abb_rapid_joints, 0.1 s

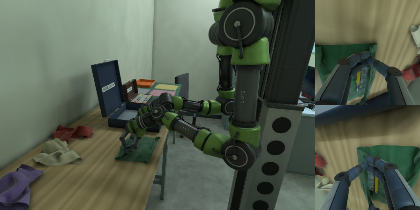R joints -21 -17 117 -27 -43 -149, 482 -125 874, 37 0 -93, -93 0 -37, 0, tips 0 -6 145, 12 4 147, -12 2 147. L joints -31 -14 114 -38 -49 -137, 481 74 874, 37 1 -93, 93 0 37, 0, tips 0 7 145, 12 -3 147, -12 -1 146. Torso joints 663. Base. Camera 219 847 1356, 15 -94 -31, -98 -18 5
T_ROB_R: MoveAbsJ [-20.8,-16.9,116.7,-27.2,-43.2,-149.3], vmax, fine, tool0;
T_ROB_R: g_MoveTo 0.0;
T_ROB_R: Set_thumb [0.0,-6.0,145.3];
T_ROB_R: Set_index [11.5,3.5,147.1];
T_ROB_R: Set_middle [-11.5,2.2,147.1];
T_ROB_L: MoveAbsJ [-30.7,-13.7,113.8,-37.6,-48.6,-137.4], vmax, fine, tool0;
T_ROB_L: g_MoveTo 0.0;
T_ROB_L: Set_thumb [0.0,7.2,144.8];
T_ROB_L: Set_index [11.5,-3.3,146.5];
T_ROB_L: Set_middle [-11.5,-1.4,146.1];
Set_torso [663.0];
Set_base [0.0,0.0,0.0];

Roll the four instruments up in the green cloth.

T_ROB_R: MoveAbsJ [-21.7,-18.4,117.8,-28.3,-43.2,-147.9], vmax, fine, tool0;
T_ROB_R: g_MoveTo 0.2;
T_ROB_R: Set_thumb [0.0,25.0,124.5];
T_ROB_R: Set_index [11.5,-22.3,131.7];
T_ROB_R: Set_middle [-11.5,-24.1,131.7];
T_ROB_L: MoveAbsJ [-31.8,-15.1,114.9,-38.7,-48.9,-136.0], vmax, fine, tool0;
T_ROB_L: Set_thumb [0.0,-22.9,124.8];
T_ROB_L: Set_index [11.5,20.5,131.8];
T_ROB_L: Set_middle [-11.5,20.8,132.5];
Set_base [-0.1,-0.1,0.0];
